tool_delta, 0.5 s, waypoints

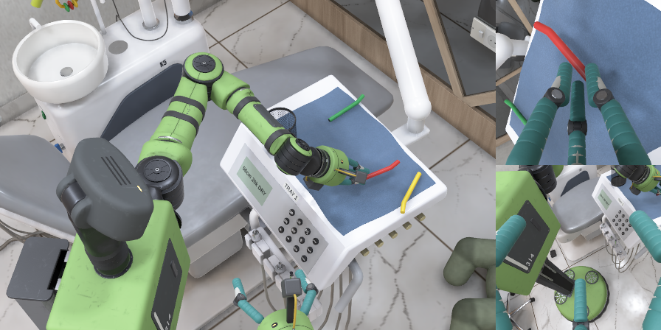R -75 1025 522, -27 37 89, 88 -28 38, 102. L 120 1366 981, 65 72 26, 0 34 -94, 16. Camera 2446, -8 80 60, 99 10 0

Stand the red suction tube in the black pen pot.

R500500500 L507443431486499434484
